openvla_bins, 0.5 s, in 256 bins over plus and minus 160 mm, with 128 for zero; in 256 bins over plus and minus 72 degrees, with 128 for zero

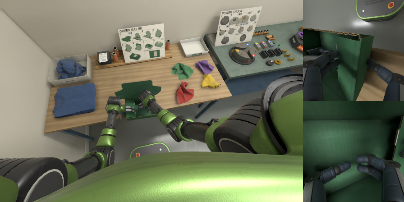R -67 64 1051, -39 42 82, -91 -4 -41, 11, tips 0 -14 128, 12 14 130, -12 14 130. L -181 91 998, 51 28 81, -85 32 42, 61, tips 0 38 138, 12 -40 145, -12 -40 145. Base. Camera 1787, 0 -42 -91

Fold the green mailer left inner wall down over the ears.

128 128 128 128 128 128 67 128 128 128 128 128 128 128 128 128 128 134 139 130 115 133 105 128 127 126 128 129 127 128 129 127 128 128 128
